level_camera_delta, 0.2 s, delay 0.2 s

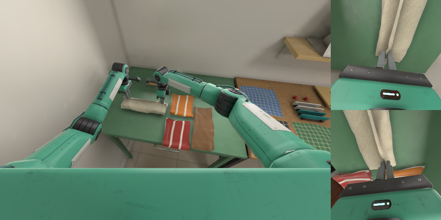R -20 663 529, -1 100 -10, 19 10 98, 4. L -257 664 572, -2 99 -10, -18 -10 -98, 7. Base. Head 0 55. Camera 1504, 0 82 57, 100 0 0

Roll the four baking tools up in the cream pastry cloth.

R501502508499500500501 L501502508499499501498 B500500500
